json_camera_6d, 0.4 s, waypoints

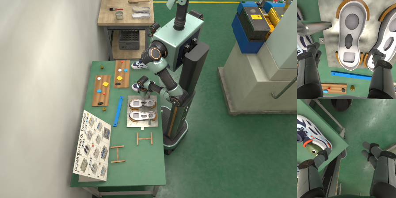R 51 -486 1889, -2 54 84, 65 -63 42, 77, tips 0 -48 145, 12 47 146, -12 46 147. L -48 0 1646, -4 54 84, 3 84 -54, 126, tips 0 74 146, 12 -73 147, -12 -73 147. Base. Camera 2323, 2 -54 -84
{"right": {"position": [0.051, -0.486, 1.889], "rotation": [-0.761, -0.551, 0.342, 0.649, -0.634, 0.421], "gripper": 0.077, "thumb": [0.000, -0.048, 0.145], "index": [0.012, 0.047, 0.146], "middle": [-0.012, 0.046, 0.147]}, "left": {"position": [-0.048, 0.000, 1.646], "rotation": [0.999, -0.004, 0.049, 0.030, 0.843, -0.537], "gripper": 0.126, "thumb": [0.000, 0.074, 0.146], "index": [0.012, -0.073, 0.147], "middle": [-0.012, -0.073, 0.147]}, "base": [0.000, 0.000, 0.000]}

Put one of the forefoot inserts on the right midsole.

{"right": {"position": [0.051, -0.486, 1.889], "rotation": [-0.761, -0.551, 0.343, 0.649, -0.634, 0.422], "gripper": 0.077, "thumb": [0.000, -0.048, 0.145], "index": [0.012, 0.047, 0.146], "middle": [-0.012, 0.047, 0.147]}, "left": {"position": [-0.083, -0.021, 1.653], "rotation": [0.999, 0.043, 0.018, -0.027, 0.842, -0.538], "gripper": 0.107, "thumb": [0.000, 0.063, 0.146], "index": [0.012, -0.062, 0.147], "middle": [-0.012, -0.061, 0.147]}, "base": [0.000, 0.000, 0.000]}
